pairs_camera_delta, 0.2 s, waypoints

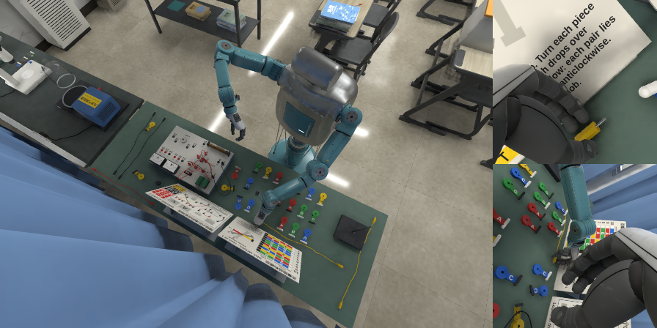R -55 -150 1176, -21 57 79, 66 68 -31, 26, tips 15 26 124, 24 67 125, 6 67 125. L 74 334 1331, 5 38 92, 50 -81 31, 20, tips 15 -29 124, 24 -64 125, 6 -65 125. Base. Camera 1378, -5 -38 -92

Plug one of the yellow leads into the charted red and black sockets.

R: position x=+0 y=+0 z=+0 | L: position x=-1 y=+1 z=+3 rotation rx=+0.1 ry=-0.1 rz=+0.0
